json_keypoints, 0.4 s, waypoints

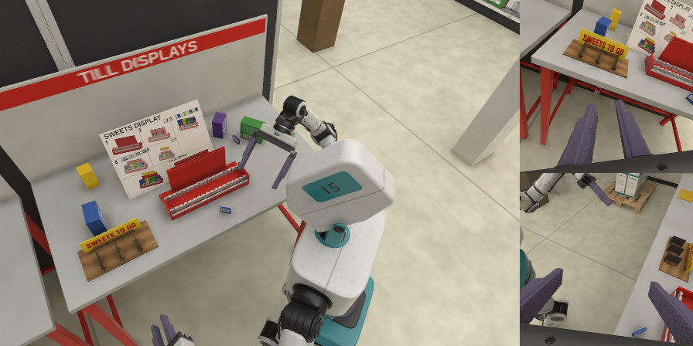R 363 -103 1188, 9 77 -63, 99 -14 -3, 128. L 409 409 1030, 72 -47 -52, -25 -87 44, 28. Base. Camera 74 541 2108, 25 -56 -79, -89 -46 5
{"right": {"points": [352.1, -196.0, 1263.5, 289.4, -92.8, 1190.7, 435.9, -113.4, 1185.9]}, "left": {"points": [323.3, 464.7, 1092.5, 403.3, 388.2, 1040.4, 415.0, 429.5, 1019.5]}, "base": [0.0, 0.0, 0.000]}

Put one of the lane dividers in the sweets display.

{"left": {"points": [441.8, 384.1, 1047.2, 515.3, 309.0, 984.6, 530.9, 351.7, 969.9]}}
